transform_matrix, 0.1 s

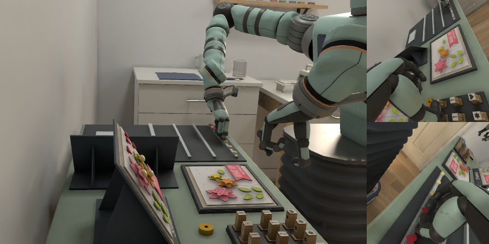R 359 -151 809, 0 0 -100, 0 100 0, 5, tips 15 27 90, 16 51 91, 6 37 58. L 398 360 935, 0 0 -100, -47 88 0, 25, tips 13 -13 91, 13 -65 92, 6 -36 63. Base. Camera 658 920 1152, -17 -95 -26, -99 16 5
right matrix: -1.000 -0.004 0.001 0.359 -0.004 1.000 0.000 -0.151 -0.001 0.000 -1.000 0.809; gripper: 0.005; thumb: 0.015 0.027 0.090; index: 0.016 0.051 0.091; middle: 0.006 0.037 0.058
left matrix: -0.880 -0.475 0.002 0.398 -0.475 0.880 0.000 0.360 -0.002 -0.001 -1.000 0.935; gripper: 0.025; thumb: 0.013 -0.013 0.091; index: 0.013 -0.065 0.092; middle: 0.006 -0.036 0.063
base: 0.000 0.000 0.000

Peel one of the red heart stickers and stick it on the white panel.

right matrix: -1.000 -0.004 0.001 0.359 -0.004 1.000 0.001 -0.151 -0.001 0.001 -1.000 0.814; gripper: 0.003; thumb: 0.015 0.028 0.089; index: 0.016 0.049 0.090; middle: 0.006 0.037 0.057
left gripper: 0.026
